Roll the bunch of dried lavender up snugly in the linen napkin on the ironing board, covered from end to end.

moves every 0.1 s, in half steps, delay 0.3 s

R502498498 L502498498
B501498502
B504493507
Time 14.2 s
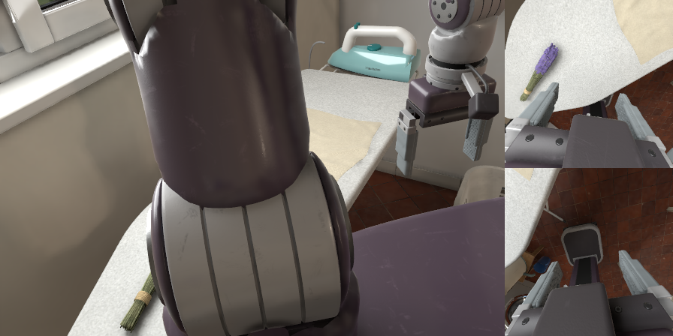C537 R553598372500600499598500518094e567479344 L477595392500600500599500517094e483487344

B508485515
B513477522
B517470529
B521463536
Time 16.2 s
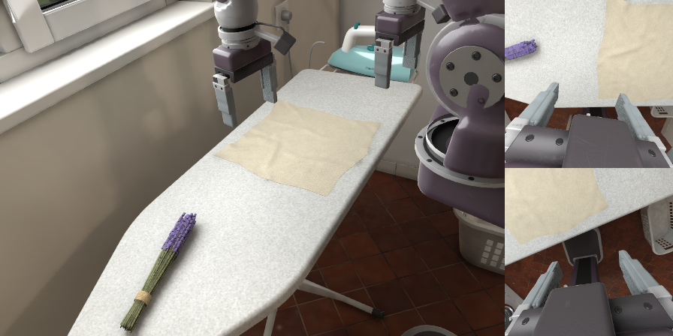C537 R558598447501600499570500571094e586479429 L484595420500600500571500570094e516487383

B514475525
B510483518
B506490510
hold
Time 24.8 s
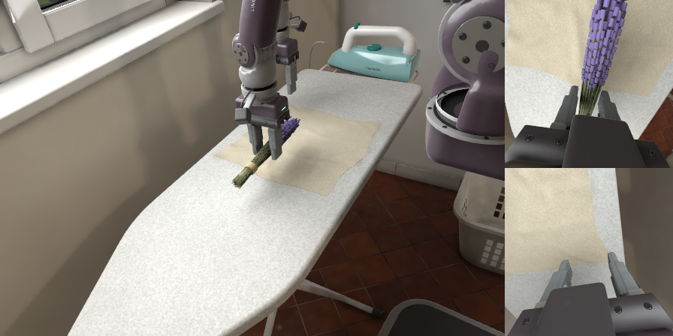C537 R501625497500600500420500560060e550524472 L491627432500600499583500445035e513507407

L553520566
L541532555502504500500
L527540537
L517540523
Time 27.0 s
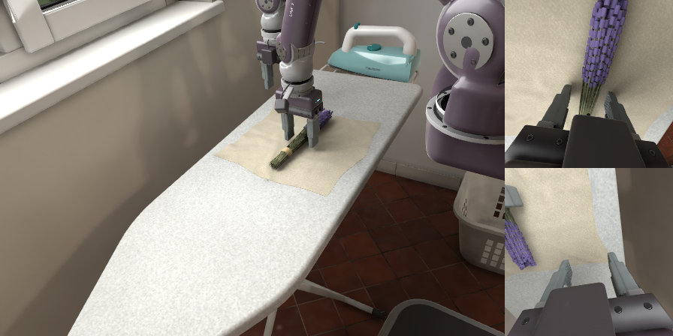C537 R501625497500600499420500560060e550524472 L509638455500600500579500438056e526520425

R499500496 L471450500
R496504493 L445468500500498500500
R494506491 L419488503
R492508492 L404500503500498500500
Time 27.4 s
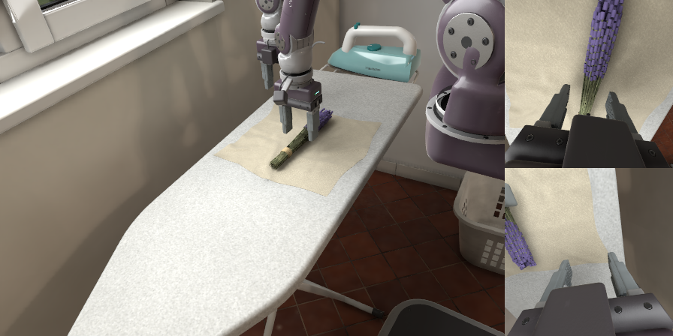C537 R501625497500600499420500560060e549525472 L508632455500600500579500438060e526515423

R492508492 L402502503
R494508491 L402502503500498502500
R496506491 L406502502500498502500
R496504493 L423502503
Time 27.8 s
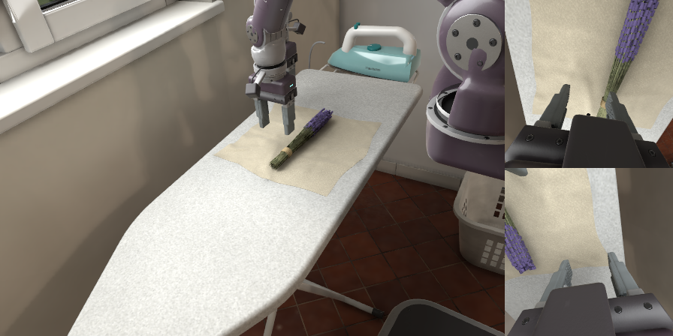C537 R499626496500600500420500560060e549526472 L493629456501600500579500439060e518517420

R499504494 L445500502
L471500500
hold
R502498500 L500498500
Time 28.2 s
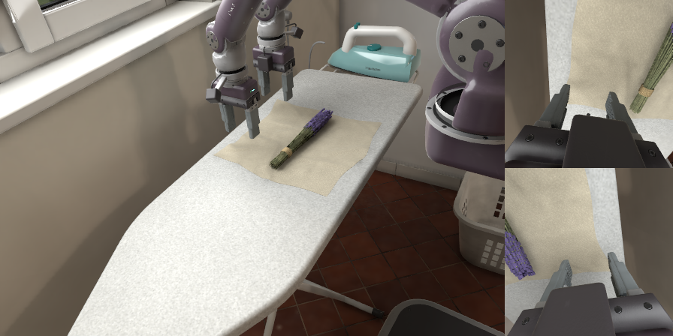C537 R498628495500600500420500560060e548528471 L473629457501600500580499440060e509526418

hold
hold
R503508497500498500472 L500508500500498500472
R505520495 L500520500
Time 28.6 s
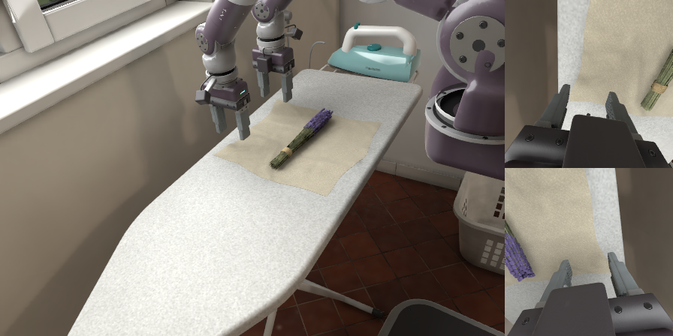C537 R497629495500600500420500560060e547529471 L469630457500600500580500440060e507528417

R507534494 L502534500500500500500
R509542494 L500542500
R509538494 L502540500
R505528495 L502528500
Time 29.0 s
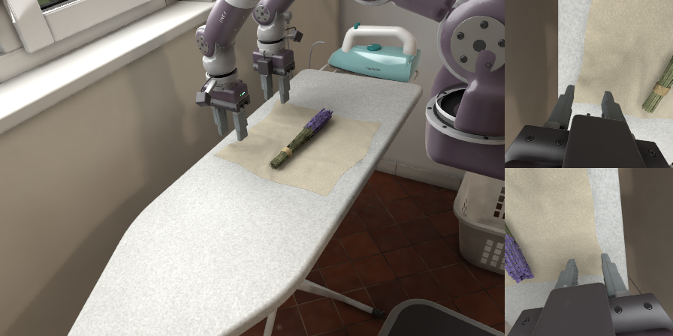C537 R498631494500600499419501559032e547530471 L469632457500600500580500441032e507530418

R503518497 L502518500
R502510500 L502510500
R502504500
hold
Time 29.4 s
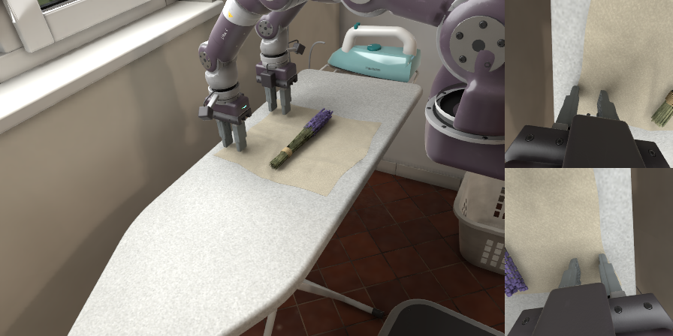C537 R499639493500600499420501559032e546536471 L469640458501600500580499440032e506537419

hold
R502502500
R502506500
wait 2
R503504497500500500493 L505504497500500500494
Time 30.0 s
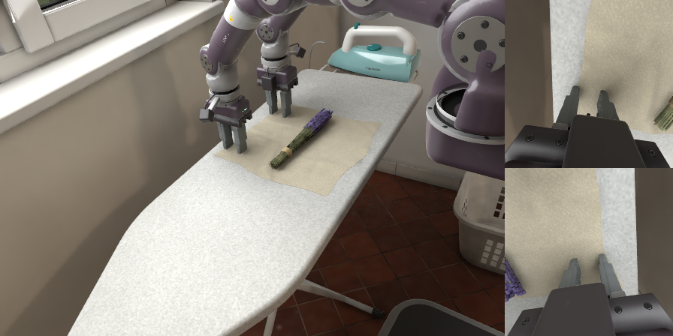C537 R499640493500600500420500559032e546537471 L469641458500600500580500440032e506538419

R507504494500500500490 L507504494500500500490
R509504494500500500494 L509502494
R509504494500500500490 L510504492500500498490
R511504494 L510504492
